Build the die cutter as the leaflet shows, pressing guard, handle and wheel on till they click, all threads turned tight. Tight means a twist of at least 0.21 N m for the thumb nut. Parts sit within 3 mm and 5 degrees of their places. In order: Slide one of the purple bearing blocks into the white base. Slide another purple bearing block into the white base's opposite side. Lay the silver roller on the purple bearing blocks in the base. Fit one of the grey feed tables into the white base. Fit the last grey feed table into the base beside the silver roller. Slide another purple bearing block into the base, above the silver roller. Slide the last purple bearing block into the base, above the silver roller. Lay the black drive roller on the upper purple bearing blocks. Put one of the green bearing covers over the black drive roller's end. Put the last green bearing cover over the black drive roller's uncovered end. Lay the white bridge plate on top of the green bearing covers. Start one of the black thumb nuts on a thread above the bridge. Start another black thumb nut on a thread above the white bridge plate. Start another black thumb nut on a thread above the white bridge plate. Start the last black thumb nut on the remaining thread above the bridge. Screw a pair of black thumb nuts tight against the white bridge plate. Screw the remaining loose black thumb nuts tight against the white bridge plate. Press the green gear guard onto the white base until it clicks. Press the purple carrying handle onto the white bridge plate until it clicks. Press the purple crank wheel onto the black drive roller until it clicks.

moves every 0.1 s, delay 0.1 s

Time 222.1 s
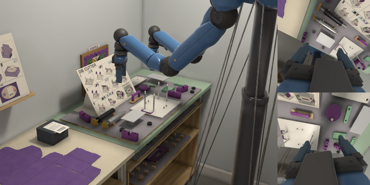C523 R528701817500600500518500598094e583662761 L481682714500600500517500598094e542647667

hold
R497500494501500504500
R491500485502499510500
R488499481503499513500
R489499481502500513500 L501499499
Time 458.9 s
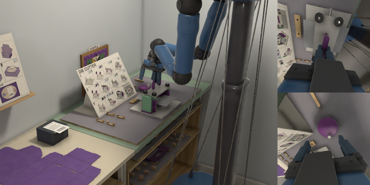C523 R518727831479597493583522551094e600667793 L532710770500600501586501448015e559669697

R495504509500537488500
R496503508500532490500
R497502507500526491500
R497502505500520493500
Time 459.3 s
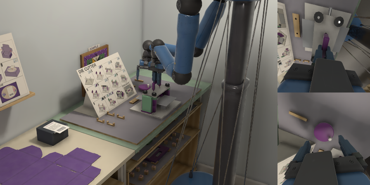C523 R516729835495600500600505502094e590664797 L532710770500600500586500449015e559669697

R498501503500512496500
R499500501500505499500
hold
hold
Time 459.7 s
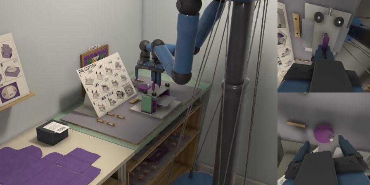C523 R515730836500600500599500486094e585662799 L532710770500600500586500449015e559669697

hold
hold
L499501500
L500502500500501500500
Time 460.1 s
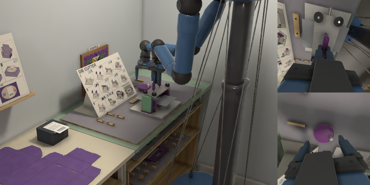C523 R515730836500600500599500486094e585662799 L532710770500600500586500449015e559669697

L500503500
L500504499
L500504499
L501504500
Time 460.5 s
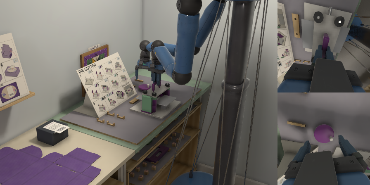C523 R515730836500600500599500486094e585662799 L532712770500600500585500448015e559669697

L501504500
L500504500
hold
hold
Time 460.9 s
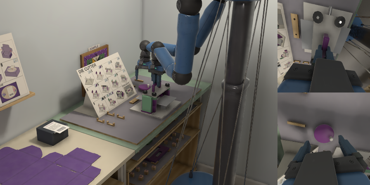C523 R515730836500600500599500486094e586662799 L532713770500600500585500448015e559669697

L500501500
L500503500
L500506500
L500509500
R500500501 L500511499
L500513500
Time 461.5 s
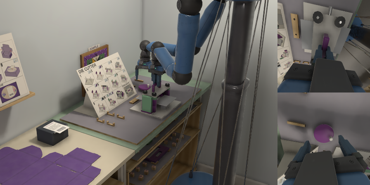C523 R515730836500600500599500486094e585662799 L532714770500600500585500448015e559669697

L500514500
hold
L500514499500500500500
hold
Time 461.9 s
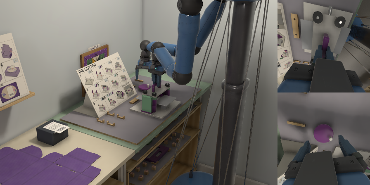C523 R515729836500600500599500486094e586662799 L532714770500600500585500448015e559669697

hold
L500511499
L500509500
L500505500
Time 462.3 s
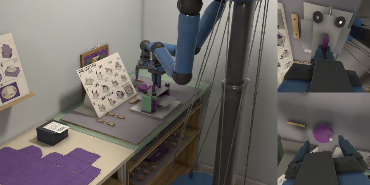C523 R515730836500600500599500486094e586662799 L532714770500600500585500448015e559669697

L500502500
L500500500
L500498500
hold
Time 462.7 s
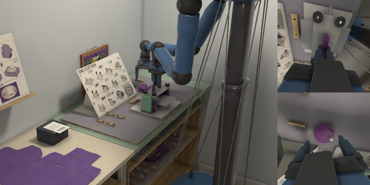C523 R515730836500600500599500486094e586662799 L532714770500600500585500448015e560669697

hold
R501509499500499500500
R501519499
R501524499500499500500
R500525500500499500500
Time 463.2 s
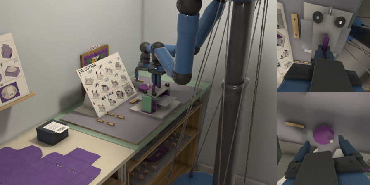C523 R515734836500600500599500487094e585662799 L532714770500600500585500448015e560669697

R500522500
R500518500
R501515500
R501512499500500500460
